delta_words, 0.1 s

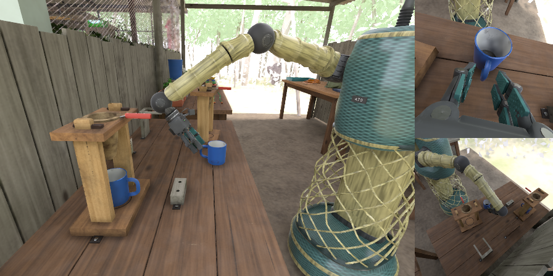R -37 353 828, 64 77 -8, -13 0 -99, 44. Base. Camera 1187, 1 36 93, 100 -2 0

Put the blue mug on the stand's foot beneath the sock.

R right 11 down 14 near 3 tipaway 0 B500500500
